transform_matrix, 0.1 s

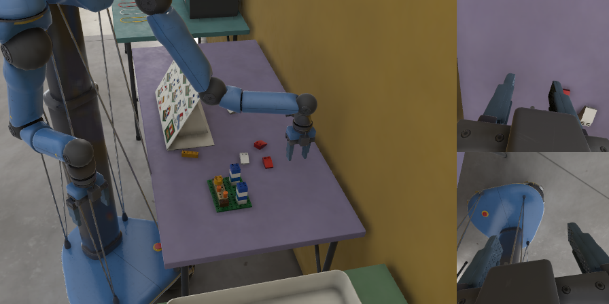R 230 -231 928, 0 0 -100, 0 -100 0, 94. L 521 461 856, 0 -1 -100, -61 -79 1, 49. Base. Camera 1092 -748 1969, -45 62 -65, 79 62 4
right matrix: 1.000 0.000 0.000 0.230 0.000 -1.000 0.000 -0.231 0.000 0.000 -1.000 0.928; gripper: 0.094
left matrix: 0.790 -0.614 -0.001 0.521 -0.614 -0.790 -0.008 0.461 0.005 0.007 -1.000 0.856; gripper: 0.049
base: 0.000 0.000 0.000

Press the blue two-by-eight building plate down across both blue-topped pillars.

left matrix: 0.790 -0.613 0.003 0.510 -0.613 -0.790 -0.002 0.511 0.003 0.000 -1.000 0.851
